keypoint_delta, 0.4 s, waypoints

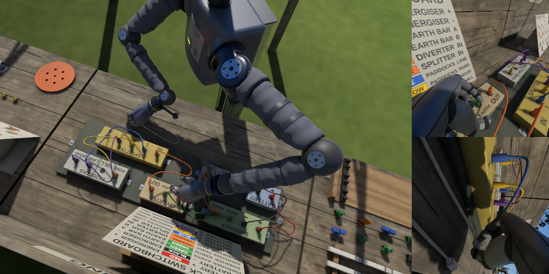R -253 1035 570, -67 67 32, -44 0 -90, 3, tips 17 34 124, 16 59 126, 6 44 64, -10 41 57, -22 40 52. L -25 931 246, -42 76 49, 76 -1 65, 17, tips 15 -25 124, 15 -69 125, 6 -44 74, -10 -40 66, -21 -40 59. Base. Camera 1081, 8 90 43, 100 -9 0

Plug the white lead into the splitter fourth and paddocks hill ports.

R501437497514519485519519493t501511497i502489497m500501498r500501499l500500500 L491477503499499500506500505t500500500i500500500m500501500r500500500l500500500 B500500500
